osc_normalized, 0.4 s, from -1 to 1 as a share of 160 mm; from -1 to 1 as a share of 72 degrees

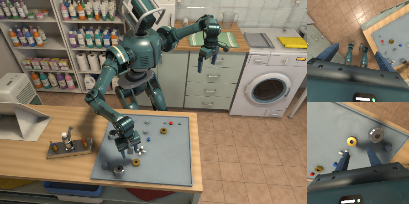R 521 -490 960, -1 0 -100, -23 -97 0, 53. L 494 86 1191, 0 0 -100, 0 -100 0, 110. Base. Camera 1053 -779 1837, -56 48 -68, 66 75 -2

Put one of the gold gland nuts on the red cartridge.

[0.118, 0.096, -0.145, 0.000, 0.002, 0.008, 0.04, 0.000, 0.000, 0.000, 0.000, 0.000, 0.000, -1.00, 0.000, 0.000, 0.000]
